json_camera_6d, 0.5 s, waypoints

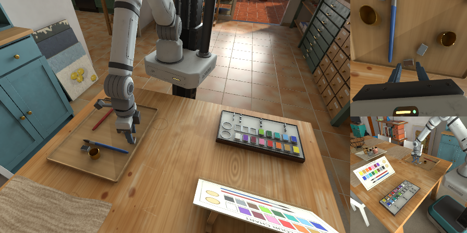R -167 71 684, 0 72 70, 3 -70 72, 38. Camera 574, 1 -72 -70
{"arm": {"position": [-0.167, 0.071, 0.684], "rotation": [-0.999, -0.027, 0.021, 0.033, -0.695, 0.718], "gripper": 0.038}}

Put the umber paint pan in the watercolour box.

{"arm": {"position": [-0.168, 0.087, 0.698], "rotation": [-0.999, -0.030, 0.019, 0.035, -0.694, 0.719], "gripper": 0.038}}
